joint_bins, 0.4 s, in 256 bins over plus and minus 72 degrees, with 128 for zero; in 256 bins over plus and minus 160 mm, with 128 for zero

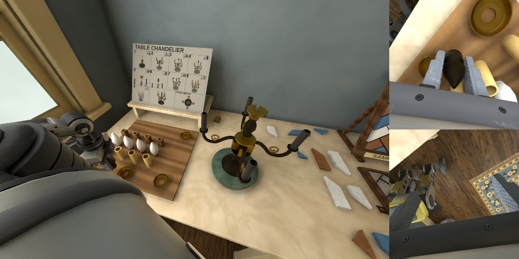R joints 24 115 14 110 129 -115 26, 250 -390 441, 0 0 -100, 0 -100 0, 110. L joints 93 133 -118 128 -108 71 138, 132 478 60, 0 0 -100, 65 76 0, 29. Torso joints 473. Base. Head 36 44. Camera 106 49 510, 58 43 -69, 59 -80 0

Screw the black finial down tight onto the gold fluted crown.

128 128 128 129 128 128 128 255 132 112 147 145 140 149 147 44 129 128 128 128 128 128
